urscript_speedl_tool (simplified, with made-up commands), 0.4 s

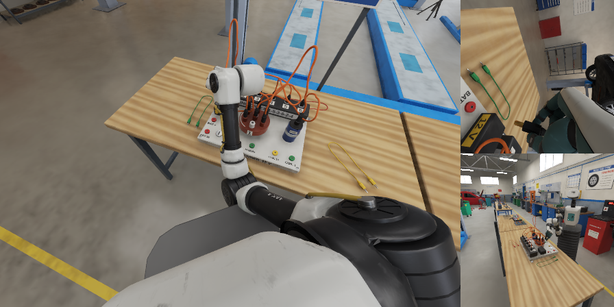R -28 390 515, 12 76 64, -94 -12 32, 2, tips 15 35 123, 16 60 125, 7 45 63, -10 43 56, -22 42 51. Base. Head -19 55. Camera 578, 2 86 51, 100 -2 0

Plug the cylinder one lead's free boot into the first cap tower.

speedl(in_tool([0.001, 0.000, -0.002, 0.00, 0.00, 0.00]), a=5)
rq_move(255)
set_thumb([0.000, 0.000, 0.000])
set_index([0.000, 0.000, 0.000])
set_middle([0.000, 0.000, 0.000])
set_ring([0.000, 0.000, 0.000])
set_little([0.000, 0.000, 0.000])
set_base([-0.190, -0.099, 0.176])
set_head([0.00, 0.00])
